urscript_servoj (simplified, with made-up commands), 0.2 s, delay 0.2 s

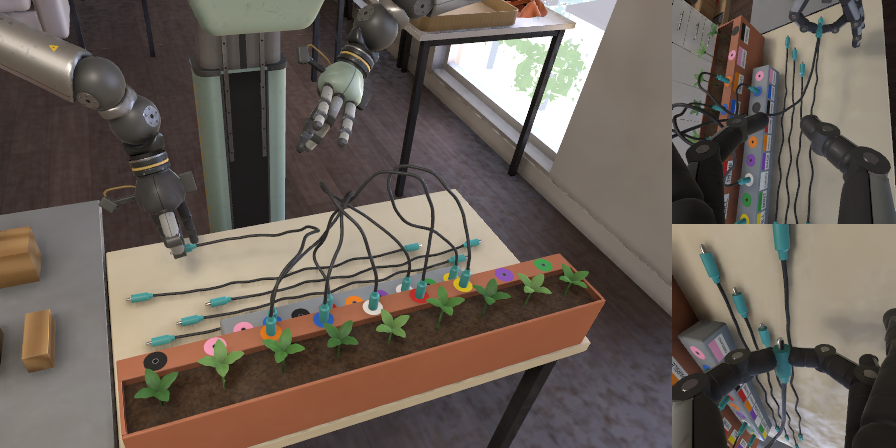R joints 78 67 -106 128 -47 -35 -40, 464 -242 71, 42 14 -90, -91 8 -41, 6, tips 0 -14 128, 23 87 140, 0 10 130, -23 78 145. L joints 89 49 -100 139 -34 -30 149, 441 -13 240, 42 -65 -63, -83 1 -56, 28, tips 0 24 145, 23 -102 129, 0 -22 146, -23 -102 129. Torso joints 749. Base. Camera 1162 -278 711, -70 32 -64, 37 93 7
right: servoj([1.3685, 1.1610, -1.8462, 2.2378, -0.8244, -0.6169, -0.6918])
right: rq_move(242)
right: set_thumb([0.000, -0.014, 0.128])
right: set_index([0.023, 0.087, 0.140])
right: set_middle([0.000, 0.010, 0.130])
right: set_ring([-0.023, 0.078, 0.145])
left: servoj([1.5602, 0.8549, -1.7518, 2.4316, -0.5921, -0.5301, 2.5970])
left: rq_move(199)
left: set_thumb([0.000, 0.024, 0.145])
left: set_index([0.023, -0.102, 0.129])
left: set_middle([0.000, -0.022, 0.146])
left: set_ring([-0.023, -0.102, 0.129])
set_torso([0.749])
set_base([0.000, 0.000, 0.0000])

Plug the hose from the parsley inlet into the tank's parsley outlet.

right: servoj([1.1440, 1.3526, -1.9130, 2.3196, -0.0033, -0.6348, -1.5315])
right: rq_move(255)
right: set_thumb([0.000, 0.003, 0.117])
right: set_index([0.023, 0.079, 0.144])
right: set_middle([0.000, -0.017, 0.110])
left: servoj([1.3933, 0.7322, -1.7406, 2.4376, -0.4189, -0.8085, 2.7997])
left: set_ring([-0.023, -0.103, 0.129])
set_base([0.000, 0.000, -0.0004])
